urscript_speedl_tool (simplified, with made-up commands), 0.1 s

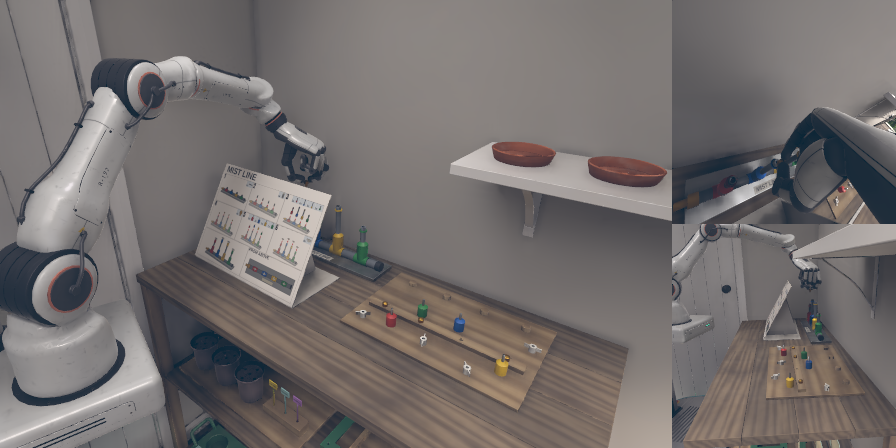R -82 416 1206, 1 100 0, 99 -1 12, 0, tips 24 52 154, 26 80 157, 9 63 91, -14 60 82, -31 58 74. Base. Camera 639, 1 41 91, 100 -2 0

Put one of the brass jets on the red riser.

speedl(in_tool([0.124, -0.115, 0.116, 0.02, -0.01, 0.17]), a=5)
rq_move(255)
set_thumb([0.000, 0.000, 0.000])
set_index([0.000, 0.000, 0.000])
set_middle([0.000, 0.000, 0.000])
set_ring([0.000, 0.000, 0.000])
set_little([0.000, 0.000, 0.000])
set_base([0.000, 0.000, 0.00])
